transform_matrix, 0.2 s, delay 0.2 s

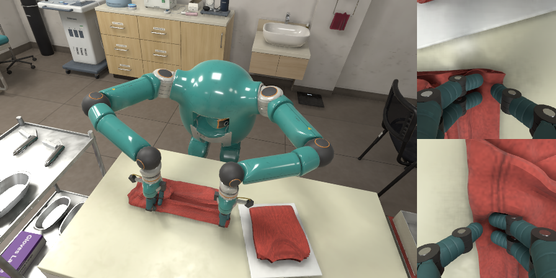R 544 -110 782, 0 -1 -100, -100 0 0, 7, tips 0 -13 145, 12 11 146, -12 12 147. L 537 140 780, -1 0 -100, 100 -2 -1, 8, tips 0 13 145, 12 -12 147, -12 -12 147. Base. Camera 1024 155 1545, -75 -14 -64, -22 97 5
right matrix: 0.002 -1.000 -0.001 0.544 -1.000 -0.001 -0.006 -0.110 0.006 0.001 -1.000 0.782; gripper: 0.007; thumb: 0.000 -0.013 0.145; index: 0.012 0.011 0.146; middle: -0.012 0.012 0.147
left matrix: 0.021 1.000 -0.006 0.537 1.000 -0.021 -0.004 0.140 -0.005 -0.006 -1.000 0.780; gripper: 0.008; thumb: 0.000 0.013 0.145; index: 0.012 -0.012 0.147; middle: -0.012 -0.012 0.147
base: 0.000 0.000 0.000

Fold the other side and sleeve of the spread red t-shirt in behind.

right matrix: 0.003 -1.000 -0.003 0.545 -1.000 -0.003 -0.010 -0.137 0.010 0.003 -1.000 0.780; gripper: 0.010; index: 0.012 0.015 0.147; middle: -0.012 0.013 0.147
left matrix: 0.020 1.000 -0.007 0.537 1.000 -0.020 -0.002 0.140 -0.002 -0.007 -1.000 0.775; gripper: 0.011; thumb: 0.000 0.013 0.146; index: 0.012 -0.015 0.148; middle: -0.012 -0.014 0.147
